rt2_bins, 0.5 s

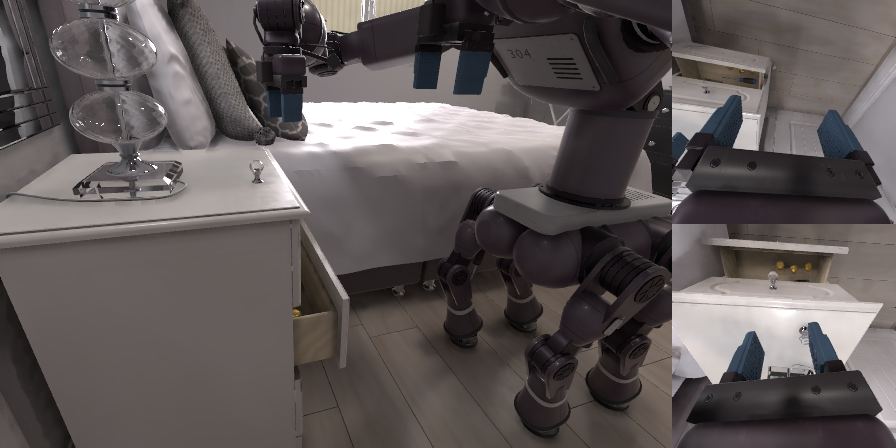R 764 -119 499, -1 -1 -100, -24 97 -1, 56. L 577 130 571, 0 0 -100, 0 100 0, 94. Camera 895 590 590, -30 -86 -42, -95 31 3

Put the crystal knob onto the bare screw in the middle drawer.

0 171 165 99 128 127 141 103 128 128 128 128 128 128 0
